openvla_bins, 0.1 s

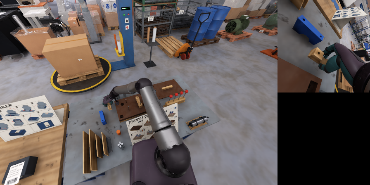R -303 123 978, -8 47 88, -94 27 -23, 25, tips 15 25 124, 24 65 126, 6 66 125, -9 40 58, -21 40 53. Base. Camera 1701, 0 -63 -77

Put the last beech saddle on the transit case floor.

143 122 118 128 128 127 26 128 128 128 128 128 128 128 128 128 128 128 128 128 129 127 128 128 128
